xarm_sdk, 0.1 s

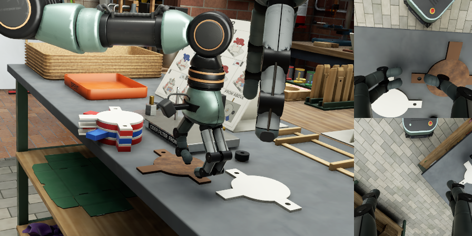R 600 -109 230, 0 0 -100, 0 100 0, 126, tips 0 -75 146, 12 74 147, -12 74 147. L 521 198 31, -1 2 -100, -63 77 2, 37, tips 0 27 129, 12 -26 131, -12 -26 131. Base. Camera 572 -516 317, -12 96 -27, 99 15 9
right.set_servo_cartesian([600.1, -109.0, 229.8, -179.9, -0.1, 180.0])
right.set_gripper_position(850)
right.move_thumb(0.0, -74.9, 145.6)
right.move_index(11.5, 73.7, 146.7)
right.move_middle(-11.5, 73.7, 146.7)
left.set_servo_cartesian([520.9, 198.0, 30.6, 178.8, 0.0, -140.7])
left.set_gripper_position(246)
left.move_thumb(0.0, 27.3, 129.4)
left.move_index(11.5, -26.4, 131.1)
left.move_middle(-11.5, -26.3, 131.2)
base.move(0.0, 0.0, 0.0)

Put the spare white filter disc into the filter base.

right.set_servo_cartesian([599.6, -108.8, 229.9, -180.0, -0.2, 180.0])
right.move_index(11.5, 73.6, 146.8)
right.move_middle(-11.5, 73.6, 146.8)
left.set_servo_cartesian([565.0, 180.6, 37.7, 179.3, 0.0, -140.7])
left.set_gripper_position(247)
left.move_thumb(0.0, 27.2, 129.4)
left.move_index(11.5, -26.5, 131.0)
left.move_middle(-11.5, -26.4, 131.1)
base.move(-0.2, 0.1, 0.0)
